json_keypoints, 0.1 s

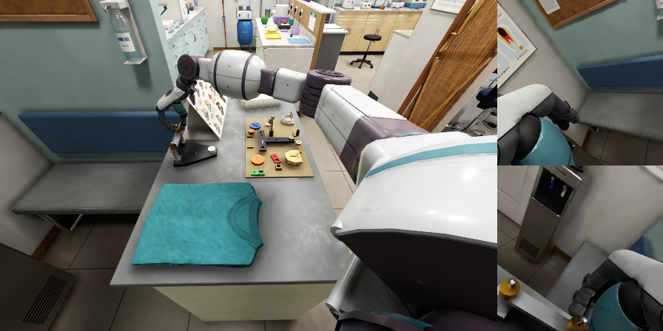R 853 -344 116, 0 -1 -100, 68 73 0, 17, tips 21 36 153, 34 73 154, 9 74 154. L 721 175 467, 1 0 -100, -100 0 -1, 119, tips 22 14 152, 30 -130 154, 6 -130 154. Base. Head -47 45. Camera 169 -59 569, 48 -51 -71, -73 -68 0
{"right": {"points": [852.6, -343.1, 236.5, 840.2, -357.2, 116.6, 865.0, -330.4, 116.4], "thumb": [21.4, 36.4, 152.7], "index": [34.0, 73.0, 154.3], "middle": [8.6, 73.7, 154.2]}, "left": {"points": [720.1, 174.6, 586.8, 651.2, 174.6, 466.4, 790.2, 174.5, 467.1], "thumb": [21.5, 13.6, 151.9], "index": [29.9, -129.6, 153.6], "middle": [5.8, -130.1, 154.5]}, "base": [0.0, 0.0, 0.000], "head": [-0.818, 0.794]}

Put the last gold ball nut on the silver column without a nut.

{"right": {"points": [852.5, -343.1, 232.0, 845.0, -352.0, 112.1, 860.0, -335.8, 112.0], "thumb": [22.3, 46.6, 150.2], "index": [32.8, 67.1, 152.5], "middle": [8.5, 68.8, 152.3]}, "left": {"points": [720.0, 174.7, 586.7, 651.2, 174.7, 466.4, 790.2, 174.6, 467.1]}}
